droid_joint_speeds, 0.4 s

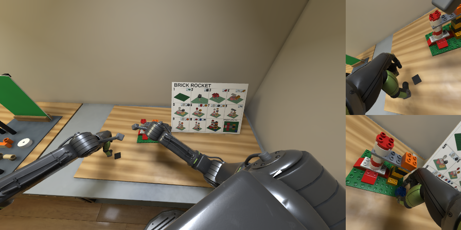R joints 17 12 -26 101 -15 -97 66, 483 -203 47, 0 2 -100, 71 -70 -1, 16, tips 16 24 124, 15 66 125, 7 45 63, -10 43 56, -22 42 51. L joints 69 29 -90 99 36 -65 67, 519 46 106, -1 0 -100, -97 24 1, 27, tips 16 -17 106, 16 -76 107, 7 -43 74, -10 -40 66, -21 -39 59. Torso joints 442. Base. Head -31 46. Camera 92 -42 663, 59 -36 -72, -52 -86 0

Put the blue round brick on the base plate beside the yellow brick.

[0.04, 0.05, -0.07, -0.04, 0.06, 0.01, 0.08, 0.99, 0.000, 0.005, -0.001, 0.001, -0.008, -0.001, 0.000, 0.000, 0.000, 0.000, 0.000, 0.000, 0.000, 0.000, 0.000, 0.00, 0.00, 0.00, 0.00, 0.00, 0.00, 0.00, 0.71, 0.000, 0.000, 0.000, 0.000, 0.000, 0.000, 0.000, 0.000, 0.000, 0.000, 0.000, 0.000, 0.000, 0.000, 0.000, -0.001, 0.000, 0.000, 0.000, 0.00, 0.00]
